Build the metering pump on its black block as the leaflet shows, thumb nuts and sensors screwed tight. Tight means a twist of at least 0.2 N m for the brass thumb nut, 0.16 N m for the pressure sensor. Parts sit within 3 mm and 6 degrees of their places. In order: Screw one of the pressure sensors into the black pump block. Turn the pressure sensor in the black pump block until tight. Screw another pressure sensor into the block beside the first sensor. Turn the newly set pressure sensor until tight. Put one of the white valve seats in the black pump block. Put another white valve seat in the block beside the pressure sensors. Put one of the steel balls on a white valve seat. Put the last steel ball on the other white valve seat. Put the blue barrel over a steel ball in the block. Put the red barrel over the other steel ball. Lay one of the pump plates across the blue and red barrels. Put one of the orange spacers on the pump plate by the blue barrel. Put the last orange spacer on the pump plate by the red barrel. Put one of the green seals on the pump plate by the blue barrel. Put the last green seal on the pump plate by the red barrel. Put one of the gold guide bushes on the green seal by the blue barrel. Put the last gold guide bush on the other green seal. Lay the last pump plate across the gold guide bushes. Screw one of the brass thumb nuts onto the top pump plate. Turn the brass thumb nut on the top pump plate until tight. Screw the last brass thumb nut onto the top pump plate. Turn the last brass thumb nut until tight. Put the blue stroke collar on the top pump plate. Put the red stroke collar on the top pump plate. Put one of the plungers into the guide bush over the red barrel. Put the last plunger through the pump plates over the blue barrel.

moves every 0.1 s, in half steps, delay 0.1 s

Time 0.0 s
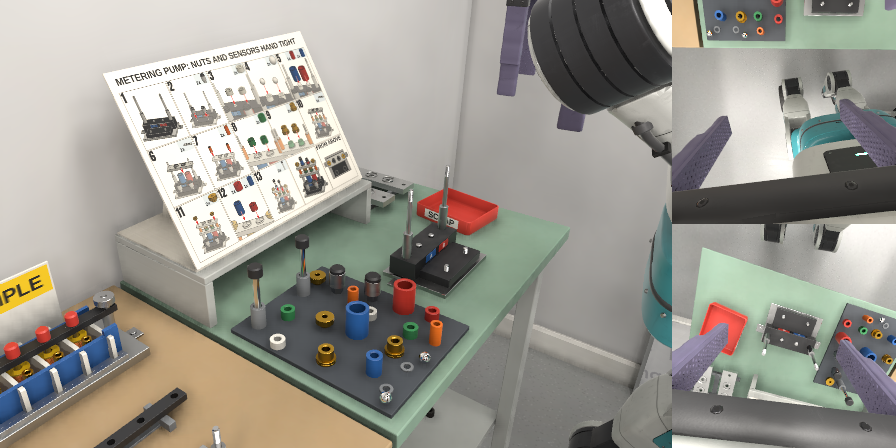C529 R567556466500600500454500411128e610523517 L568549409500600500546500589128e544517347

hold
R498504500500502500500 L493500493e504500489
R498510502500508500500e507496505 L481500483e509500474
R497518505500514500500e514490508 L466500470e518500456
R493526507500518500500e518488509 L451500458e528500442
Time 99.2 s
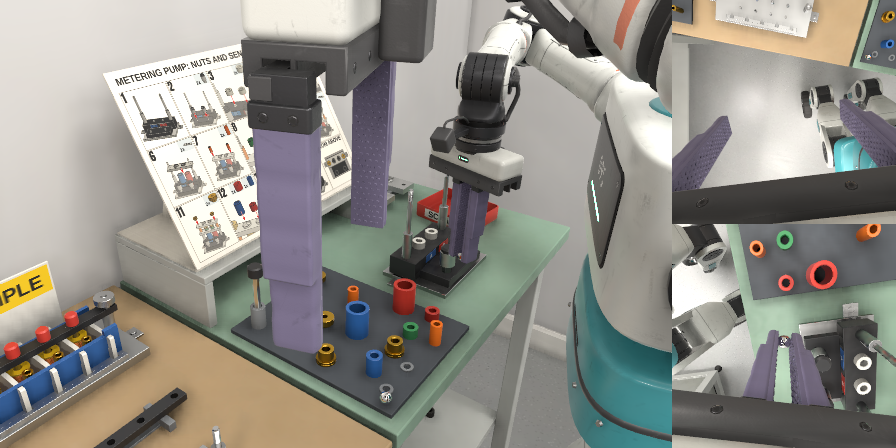C529 R547615444499600499436501577014e587549511 L500549325500600500530500595128e538517270

R463506584502476500500
R459510575502478500500
R463514560502484500500
R468514547502488502500
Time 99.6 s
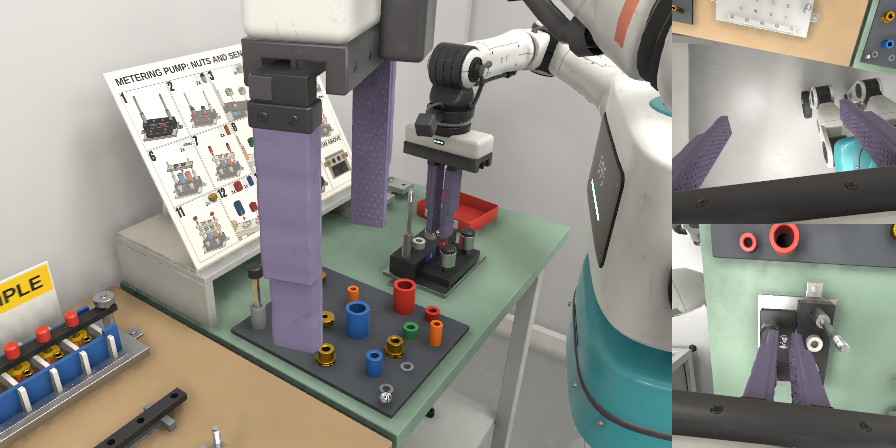C529 R540616462500600499423501564014e595553513 L500549325500600500530500595128e538517270

R477514531502492502500
R487514515502494502500
R493510505
R498504502500500500500
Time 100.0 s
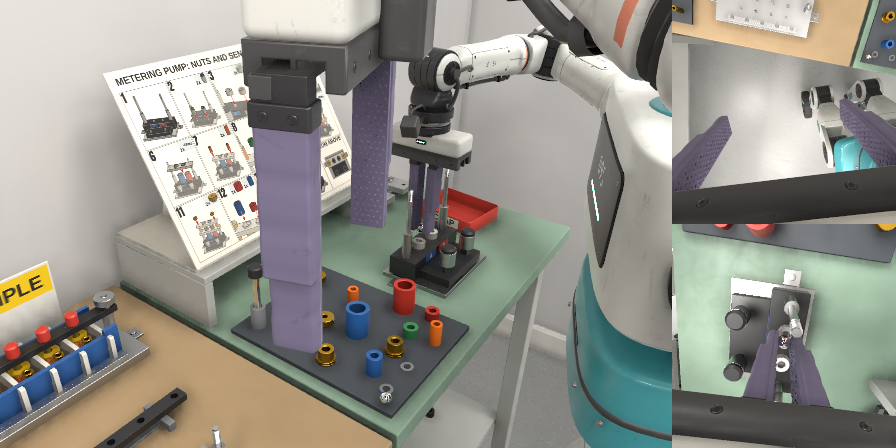C529 R536619467500600500419500559014e595554513 L500549325500600500530500595128e538517270

R500500500
hold
hold
hold
R500504500
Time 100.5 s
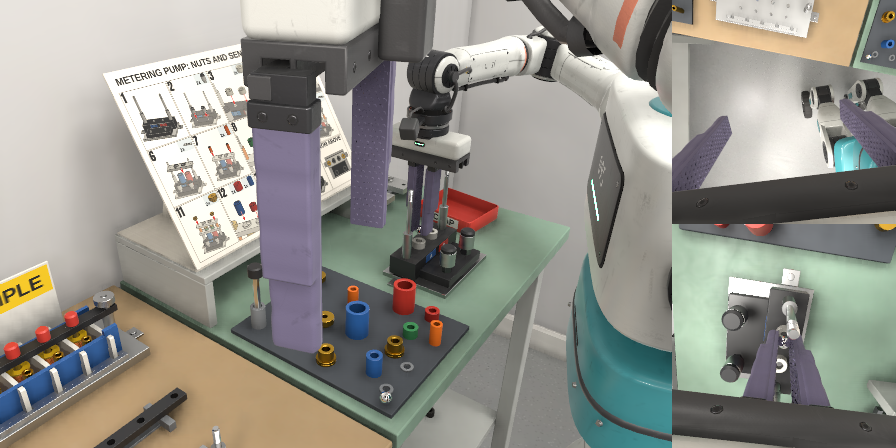C529 R536619468500600500420500560014e595554513 L500549325500600500530500595128e538517270

R500508500
R500512500
R500512500
R500510500
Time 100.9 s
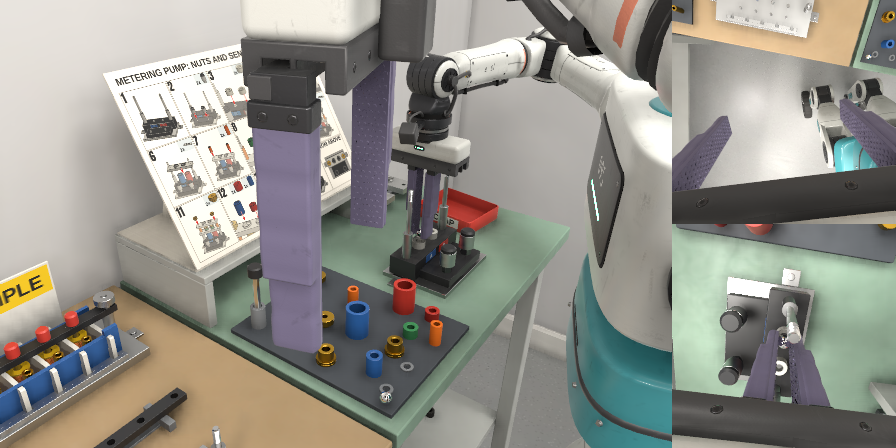C529 R536622468500600500420500560014e595555513 L500549325500600500530500595128e538517270

R500510500
R500510500
R500508500
hold
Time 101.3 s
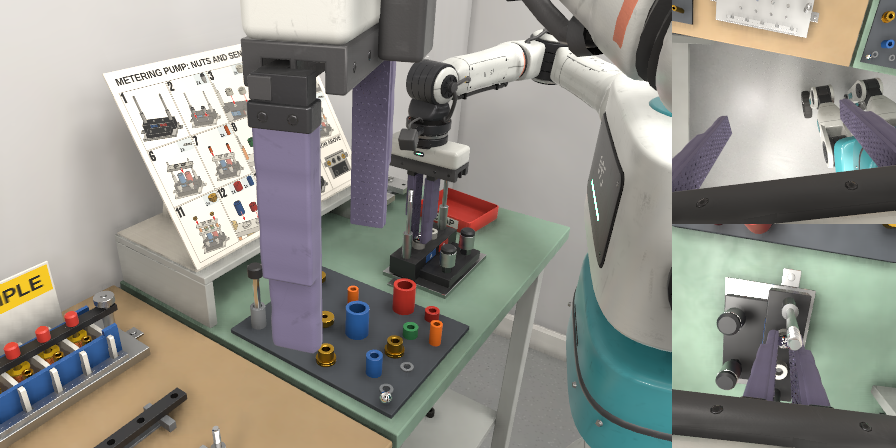C529 R535624468500600500420500560014e595556514 L500549325500600500530500595128e538517270

hold
R500502500500500500514
R500502500500500500513
hold
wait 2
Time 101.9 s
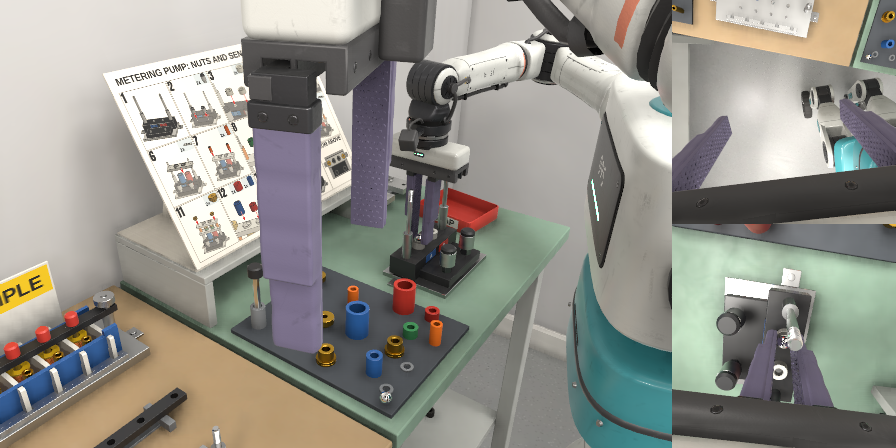C529 R536624468500600500420500560027e595556514 L500549325500600500530500595128e538517270

hold
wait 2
R500482500
R500464500
R500446500e502474498
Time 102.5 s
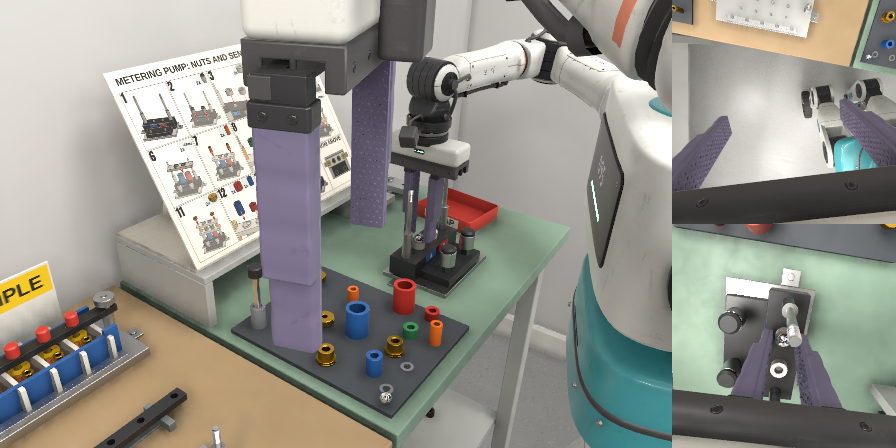C529 R536620468500600500420500560027e595555513 L500549325500600500530500595128e538517270

R500430500
R500414500
R499404496
R496404480500496500500
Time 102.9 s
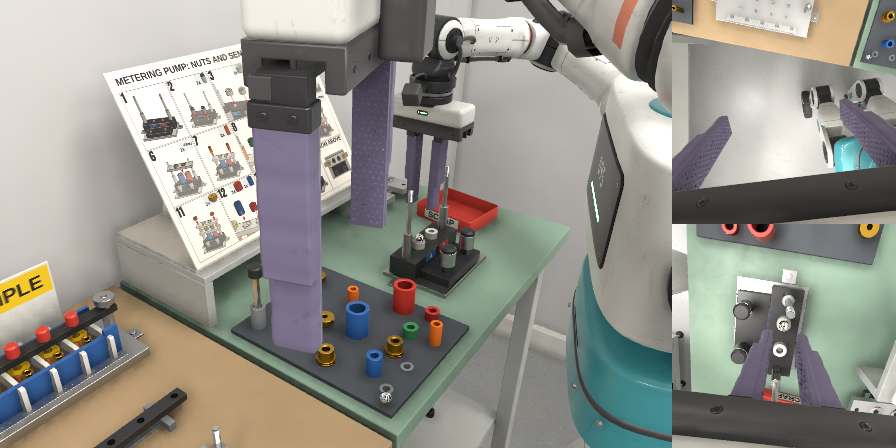C529 R535601467499600500420500560027e594548512 L500549325500600500530500595128e538517270

R492416459500492498500
R485446432500488498500
R479476408500484500500e430460462
R477500401500482500500e425468457
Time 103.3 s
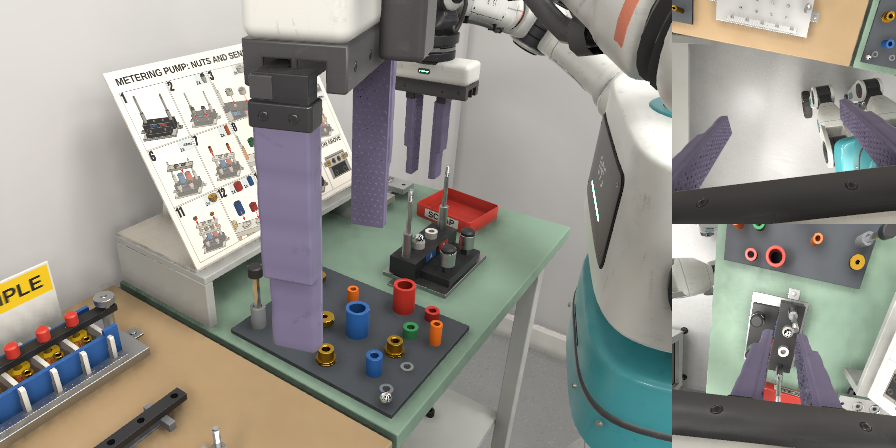C529 R532589453500600500415500552027e582539506 L500549325500600500530500595128e538517270

R479514400500482500500e424478453
R479526400498482500500e425486449
R479532402498482500500
R478536404498482500500
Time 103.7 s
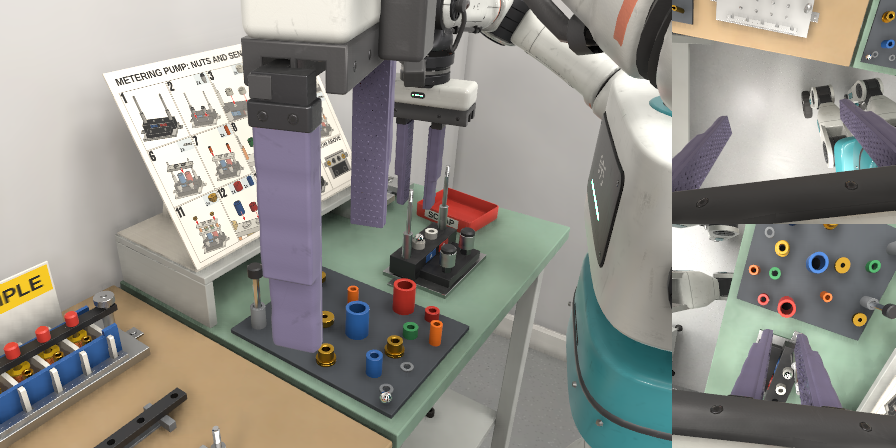C529 R528592434500600500409500541027e569536498 L500549325500600500530500595128e538517270

R478540406498484500500
R479544408498484500500
R479548408498484502500
R481550408498484502500e447512427
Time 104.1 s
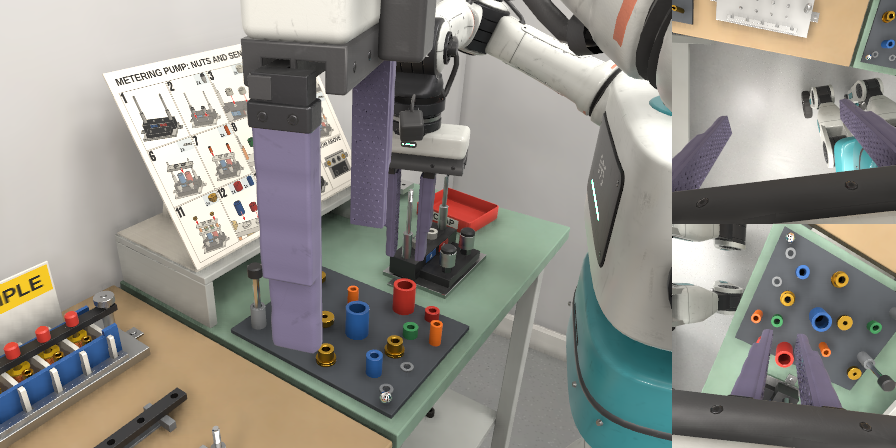C529 R522603411500600500404500527027e549538480 L500549325500600500530500595128e538517270

R481550412498484502500
R480550418498484502500
R482550426498486500500
R485546442498490500500
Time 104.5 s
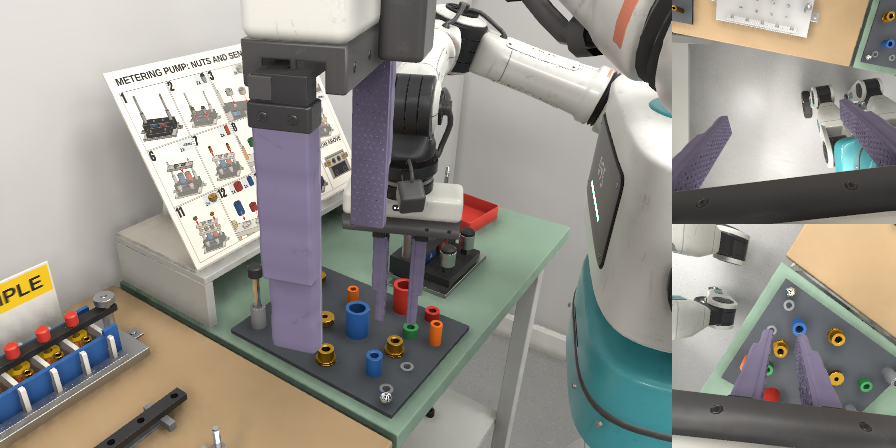C529 R518614392501600500401501516027e539542464 L500549325500600500530500595128e538517270

R487538456498492502500
R492530471498494502500
R497522484
R499512492
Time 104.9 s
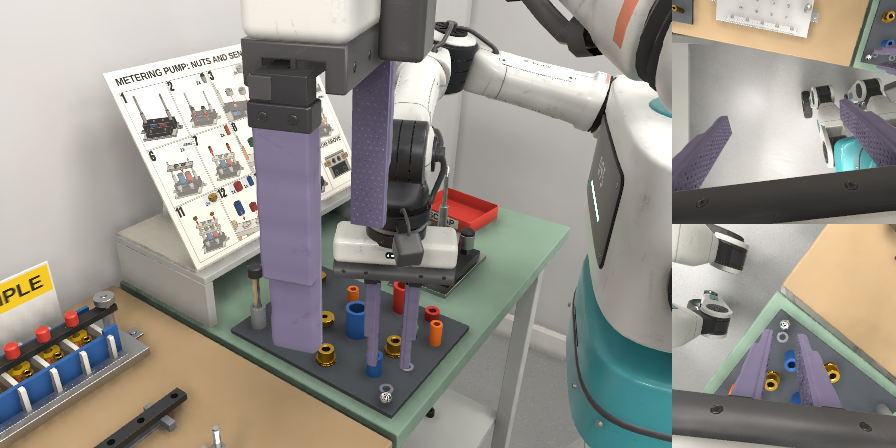C529 R516621385500600500401500512027e536546457 L500549325500600500530500595128e538517270

R498504498
hold
hold
R500512500
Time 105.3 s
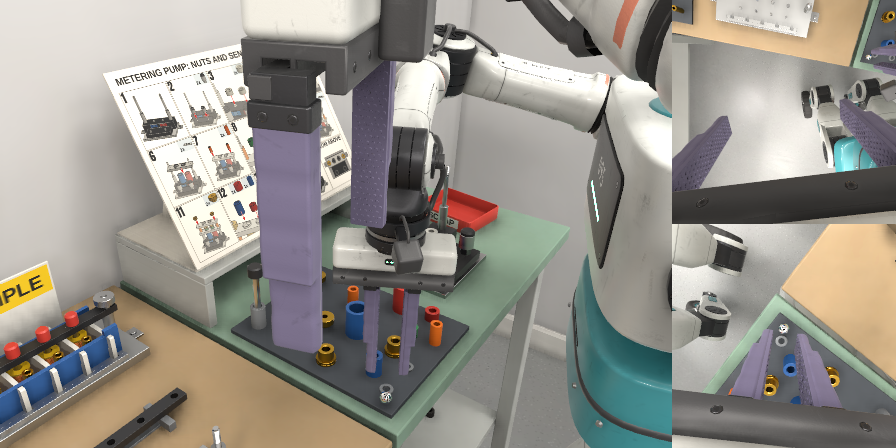C529 R516621385500600500401500512027e536546457 L500549325500600500530500595128e538517270

R500524500
R500532502
R500534502
R500532500
